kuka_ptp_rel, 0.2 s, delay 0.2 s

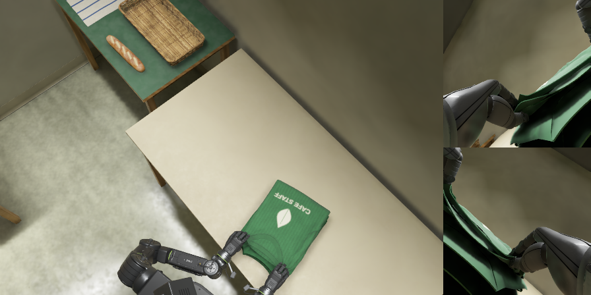R joints 44 61 -98 129 -56 -81 110, 458 -194 78, 82 0 -57, 57 1 82, 0, tips 11 33 105, 20 43 106, 4 45 108, -11 38 103, -23 40 92. L joints 16 21 -66 115 -65 -67 79, 468 -5 79, 82 -6 -57, -56 4 -82, 4, tips 16 -27 105, 17 -46 106, 3 -43 107, -11 -38 102, -23 -40 91. Torso joints 690. Base. Camera 112 -243 2030, 29 27 -92, 61 -79 -4

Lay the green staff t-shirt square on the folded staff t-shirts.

R: PTP_REL {A1 -0.64, A2 0.00, A3 0.78, A4 -0.07, A5 -0.07, A6 0.34, A7 -0.16}
L: PTP_REL {A1 -0.07, A2 0.08, A3 -0.03, A4 -0.07, A5 -0.10, A6 0.03, A7 0.18}
L: GRIP(0.0)
